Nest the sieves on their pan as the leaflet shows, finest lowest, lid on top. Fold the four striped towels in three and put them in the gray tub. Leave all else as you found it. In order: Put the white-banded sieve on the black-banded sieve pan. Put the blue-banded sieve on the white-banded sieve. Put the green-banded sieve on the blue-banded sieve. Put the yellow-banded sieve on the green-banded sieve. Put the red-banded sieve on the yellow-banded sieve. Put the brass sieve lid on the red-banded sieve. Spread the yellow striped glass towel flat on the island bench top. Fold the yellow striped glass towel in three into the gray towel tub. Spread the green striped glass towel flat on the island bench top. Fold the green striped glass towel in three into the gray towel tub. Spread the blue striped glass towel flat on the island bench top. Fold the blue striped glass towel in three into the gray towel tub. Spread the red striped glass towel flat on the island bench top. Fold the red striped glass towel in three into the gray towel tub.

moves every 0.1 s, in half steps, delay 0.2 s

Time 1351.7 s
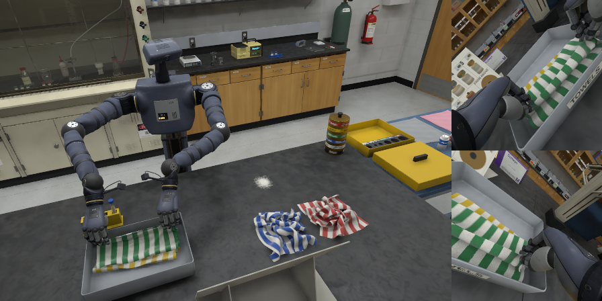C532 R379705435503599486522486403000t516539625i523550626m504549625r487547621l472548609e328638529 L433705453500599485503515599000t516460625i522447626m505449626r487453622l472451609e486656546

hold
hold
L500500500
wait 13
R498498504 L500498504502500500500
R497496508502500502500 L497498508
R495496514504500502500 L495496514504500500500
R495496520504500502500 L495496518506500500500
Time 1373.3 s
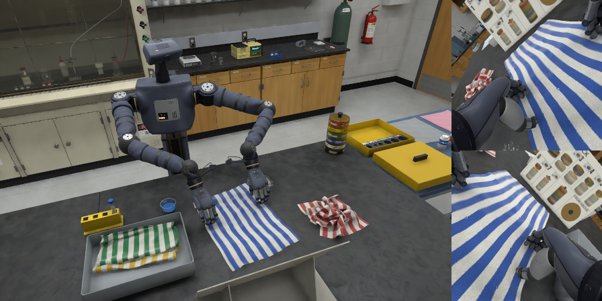C532 R472719477500600499555499416051t515514624i521580625m504580625r488581621l472583609e385657530 L523719504500600499465501594052t515487624i521420625m504420625r487419622l472417609e546655600

Rt500504500i500496500m500496500r500496500l500496500 Lt500496501i500504500m500504501r500504500l500504500
R500504498t500505500i500495500m500495500r500495500l500495500 Lt500495500i500505500r500505500l500505500
Rm500495500r500495500l500495500 Li500505500m500505500r500505500l500505500
Rt500504500i500496500m500495500r500495500l500495500 L500506500t500495500i500505500m500505500r500505500l500505500
Rt500504500i500496500m500495500r500495500l500495500 Lt500496500i500505500m500505500r500506500l500505500
Rt500504500i500496500m500495500r500495500l500495500 Lt500496500i500505500m500505500r500506500l500505500
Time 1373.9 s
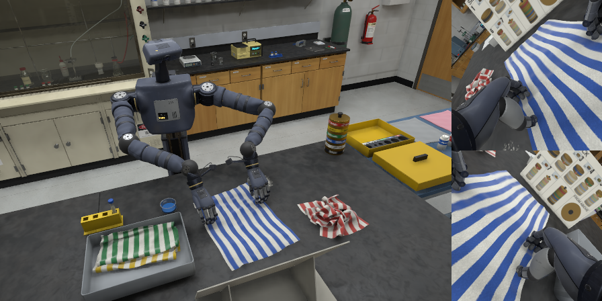C532 R472719477500600499555499416044t515517624i521575625m504576625r488576621l472578609e385657530 L523719504500600499465501594045t515483624i521424626m504423625r487424622l472422609e546655600

Rt500505500i500496500m500495500r500495500l500495500 Lt500495500i500505500m500505500r500506500l500505500
Rt500505500i500496500m500495500r500495500l500495500 Li500506500m500505500r500506500l500505500
Rt500505500i500496500m500495500r500495500l500495500 Lt500495500i500506500m500505500r500506500l500505500
Rt501505500i500496500m500495500r500495500l500495500 Lt501495500i500506500m500505500r500506500l500505500
